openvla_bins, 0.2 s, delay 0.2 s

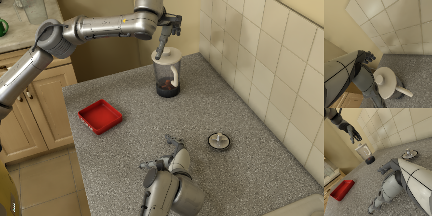R -16 130 951, -66 -6 75, 66 -53 54, 104, tips 9 -10 133, 26 112 135, 7 113 135, -11 44 72. L 24 -213 1089, 3 73 68, -35 65 -68, 104, tips 6 30 124, 25 -131 123, 7 -131 123, -11 -131 119. Base. Camera 768, -5 -74 -67

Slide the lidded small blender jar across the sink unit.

128 128 128 128 128 128 255 128 128 128 128 128 128 128 128 128 128 128 128 126 134 132 128 128 128 255 129 124 129 128 132 131 128 132 131 128 132 131 128 128 128
